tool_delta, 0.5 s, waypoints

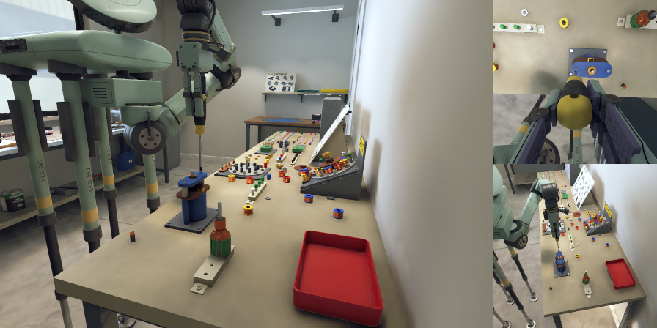R -121 44 693, 0 100 0, -29 0 -96, 31. Base. Camera 331, 0 26 97, 100 -1 0

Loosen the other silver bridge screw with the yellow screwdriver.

R500502502500500406491 B500500500
